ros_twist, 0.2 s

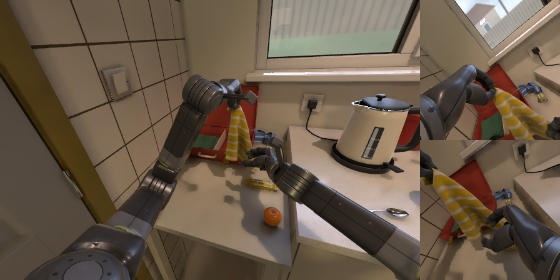R 538 333 967, -8 90 -42, 100 9 0, 36, tips 15 21 124, 24 72 125, 6 72 125, -10 40 67, -22 39 59. L 567 405 1142, 58 21 -79, -74 -27 -61, 0, tips 17 -43 122, 23 -56 125, 6 -56 124, -10 -43 56, -22 -42 51. Base. Head 44 26. Camera 114 67 1338, 60 63 -50, 69 -72 -7

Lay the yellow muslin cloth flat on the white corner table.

right_twist: {linear: {x: -0.004, y: 0.036, z: -0.002}, angular: {x: 0.00, y: 0.00, z: 0.00}}
right_gripper: {position: 0.036}
right_thumb: {thumb_x: 0.000, thumb_y: 0.000, thumb_z: 0.000}
right_index: {index_x: 0.000, index_y: 0.000, index_z: 0.000}
right_middle: {middle_x: 0.000, middle_y: 0.000, middle_z: 0.000}
right_ring: {ring_x: 0.000, ring_y: 0.000, ring_z: 0.000}
right_little: {little_x: 0.000, little_y: 0.000, little_z: 0.000}
left_twist: {linear: {x: 0.000, y: 0.000, z: 0.000}, angular: {x: 0.00, y: 0.00, z: 0.00}}
left_gripper: {position: 0.000}
left_thumb: {thumb_x: 0.000, thumb_y: 0.000, thumb_z: 0.000}
left_index: {index_x: 0.000, index_y: 0.000, index_z: 0.000}
left_middle: {middle_x: 0.000, middle_y: 0.000, middle_z: 0.000}
left_ring: {ring_x: 0.000, ring_y: 0.000, ring_z: 0.000}
left_little: {little_x: 0.000, little_y: 0.000, little_z: 0.000}
cmd_vel: {linear: {x: 0.000, y: 0.000}, angular: {z: 0.00}}
head: {pan: 0.00, tilt: 0.00}
